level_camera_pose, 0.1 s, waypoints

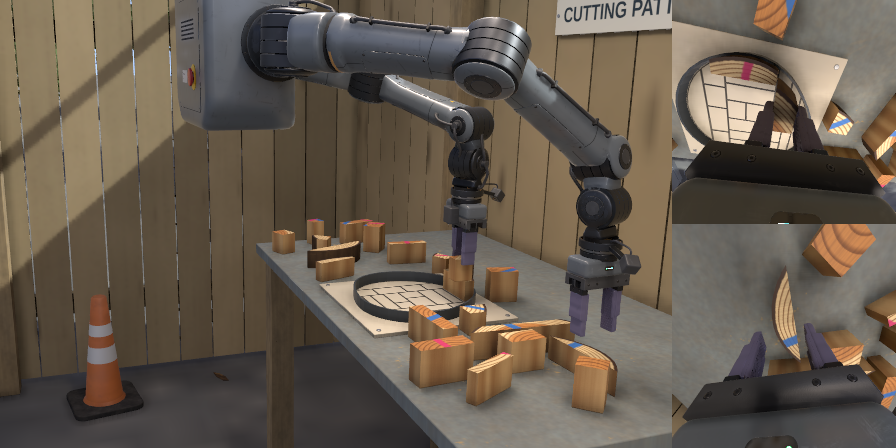R 447 427 1162, 0 100 -1, -93 0 -37, 55. L 283 401 1510, 0 100 0, 33 0 -94, 29. Base. Camera 520, 0 21 98, 100 -1 0
R612607541500600499407500463055 L571600628500600500533500406029 B500500500

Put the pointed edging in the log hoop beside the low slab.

R611611541501600500407501463055 L571604628500600500533500406021
